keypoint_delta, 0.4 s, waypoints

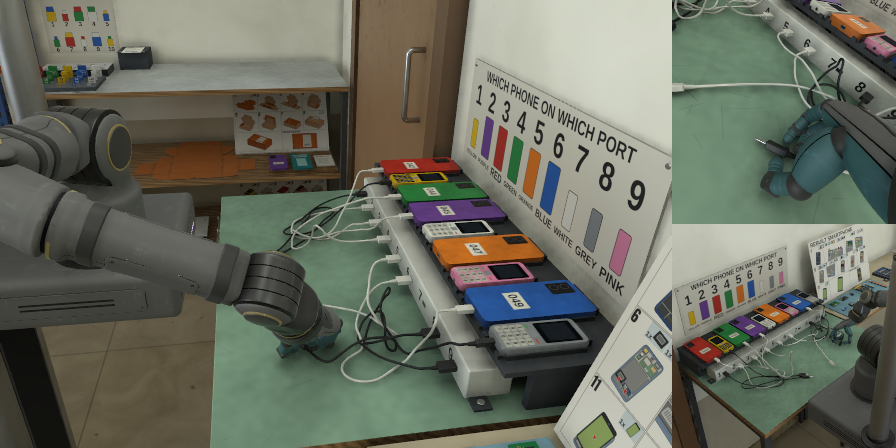R -37 500 582, -30 92 26, 83 12 55, 12, tips 15 22 90, 14 57 91, 5 37 63. Base. Camera 502, 1 46 89, 100 -1 0

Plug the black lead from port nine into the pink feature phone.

R500500500508503504494501495t500505500i501493500m500500499 B500500500
